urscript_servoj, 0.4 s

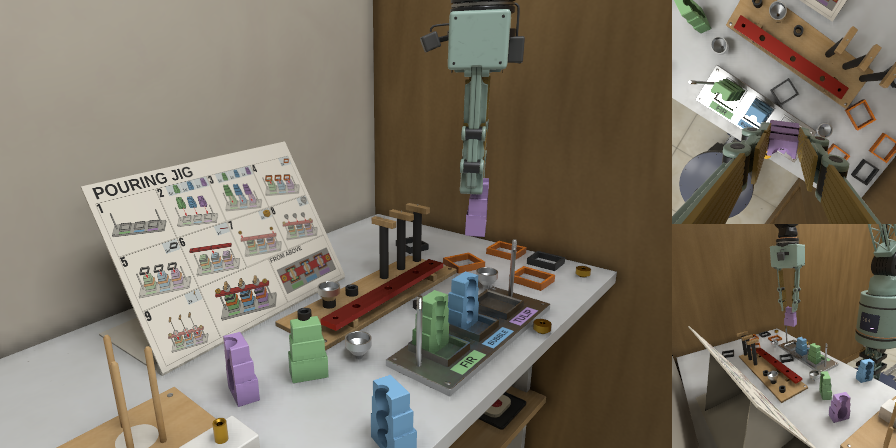R joints 4 31 109 0 40 -30, 741 -45 248, 1 0 -100, 44 -90 0, 38. Torso joints 157. Camera 323 697 456, 66 -68 -32, -72 -69 -3
servoj([0.0639, 0.5432, 1.9014, 0.0026, 0.6915, -0.5197])
rq_move(200)
set_torso([0.157])

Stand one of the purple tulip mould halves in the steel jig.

servoj([0.1047, 0.6113, 1.9560, -0.0071, 0.5749, -0.1371])
rq_move(213)
